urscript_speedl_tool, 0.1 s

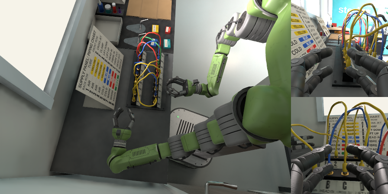R 155 869 430, -99 -15 0, 0 -1 100, 22, tips 19 -19 147, 18 19 146, -18 19 147, -18 -19 147. L -80 871 286, 11 -6 99, 99 -4 -12, 23, tips 18 19 146, 18 -19 147, -18 -19 147, -18 19 146. Base. Camera 1776, 3 92 39, 100 -3 0

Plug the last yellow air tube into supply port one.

speedl(in_tool([0.032, -0.015, 0.025, -0.13, 0.42, 0.00]), a=5) # right
rq_move(210) # right
set_thumb([0.000, 0.000, 0.000]) # right
set_index([0.000, 0.000, 0.000]) # right
set_middle([0.000, 0.000, 0.000]) # right
set_ring([0.000, 0.000, 0.000]) # right
speedl(in_tool([0.068, -0.025, -0.023, 0.68, 0.28, -0.12]), a=5) # left
rq_move(209) # left
set_thumb([0.000, 0.000, 0.000]) # left
set_index([0.000, 0.000, 0.000]) # left
set_middle([0.000, 0.000, 0.000]) # left
set_ring([0.000, 0.000, 0.000]) # left
set_base([0.000, 0.000, 0.00])
